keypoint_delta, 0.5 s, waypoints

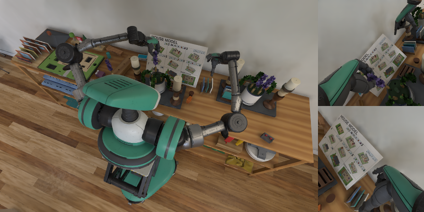R 306 783 719, -10 99 0, -5 0 100, 72, tips 15 -12 123, 15 106 124, 6 43 75, -10 40 66, -21 39 60. L -46 693 749, 5 100 4, -66 6 -75, 15, tips 17 -40 124, 22 -71 127, 3 -69 127, -10 -40 66, -22 -39 59. Base. Camera 1815, -2 87 49, 100 2 0

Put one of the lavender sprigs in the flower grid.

R500500500500499505501499496t500501500i500500500m500500500r500500499l499500499 L499508500510499510490501489t499495498i501502500m500503499r500501500l500500500 B500500500
